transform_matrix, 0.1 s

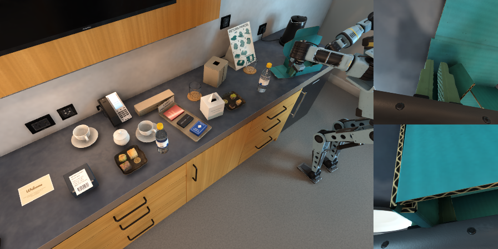R 534 -94 22, 51 -10 -85, 19 98 0, 9. L 502 178 27, 16 -4 -99, 97 -18 17, 9. Base. Camera -323 1529 1082, 56 -32 -76, -49 -87 0
right matrix: -0.840 0.185 0.510 0.534 0.158 0.983 -0.096 -0.094 -0.519 0.000 -0.855 0.022; gripper: 0.009
left matrix: 0.184 0.970 0.161 0.502 0.983 -0.180 -0.041 0.178 -0.011 0.166 -0.986 0.027; gripper: 0.009
base: 0.000 0.000 0.000

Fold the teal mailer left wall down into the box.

right matrix: -0.827 0.176 0.534 0.535 0.146 0.984 -0.099 -0.095 -0.543 -0.004 -0.839 0.017; gripper: 0.004
left matrix: 0.182 0.983 0.019 0.492 0.983 -0.182 -0.017 0.149 -0.013 0.021 -1.000 0.039; gripper: 0.041
